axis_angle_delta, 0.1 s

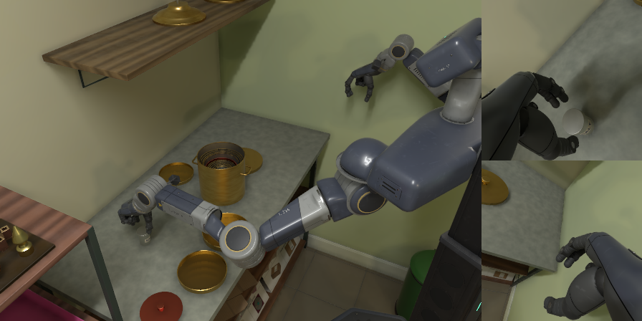R 544 -268 289, 0 0 -100, 97 25 0, 54, tips 15 12 125, 24 81 125, 6 81 125, -10 40 66, -21 39 59. L 560 607 79, 0 0 -100, -95 -32 0, 51, tips 15 -14 124, 24 -79 126, 6 -79 125, -10 -40 66, -22 -39 59. Base. Camera -377 813 970, 69 -42 -58, -53 -85 -1

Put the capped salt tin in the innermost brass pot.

right position: 0.0 0.0 0.0; rotation: 0.99 -0.12 -0.01 0.1; gripper: 5.4; thumb: 0.0 0.0 0.0; index: 0.0 0.0 0.0; middle: 0.0 0.1 0.0; ring: 0.0 0.0 0.0; little: 0.0 0.0 0.0
left position: 0.0 -0.1 -0.3; gripper: 5.0; thumb: 0.0 0.0 -0.1; index: 0.0 0.0 0.0; middle: 0.0 0.0 0.0; ring: 0.0 0.0 0.0; little: 0.0 0.0 0.0
base: 0.0 0.0 0.0
